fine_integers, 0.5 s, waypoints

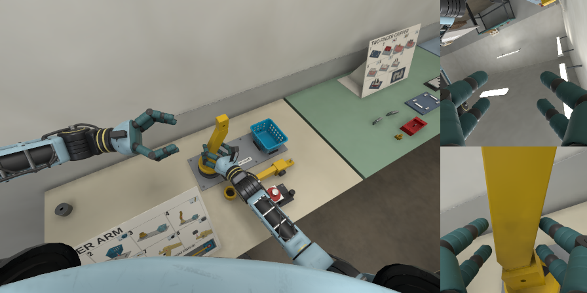R 500 54 158, 79 57 -24, 46 -80 -38, 56, tips 18 -36 131, 19 36 131, -19 36 131, -19 -35 131. L 393 142 393, 18 -98 0, 91 17 38, 58, tips 19 37 130, 19 -37 131, -19 -37 131, -19 37 131. Base. Head 3 57. Camera 123 6 764, 54 3 -84, 5 -100 0
50002,5371,15835,-20764,-2272,-14179,5567,1841,-3583,13092,1857,3604,13118,-1857,3571,13096,-1857,-3532,13088,39285,14210,39306,12627,10194,-7800,5779,1890,3719,13033,1857,-3680,13082,-1857,-3716,13071,-1857,3697,13062,0,0,0,534,9943

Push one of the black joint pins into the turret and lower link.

48898,4597,16114,-20766,-2275,-14179,5779,1849,-3691,13087,1857,3697,13112,-1857,3773,13091,-1857,-3715,13085,39274,14191,39318,12639,10198,-7793,5813,1889,3738,13034,1857,-3736,13081,-1857,-3825,13073,-1857,3802,13064,13,-18,-2,536,9939
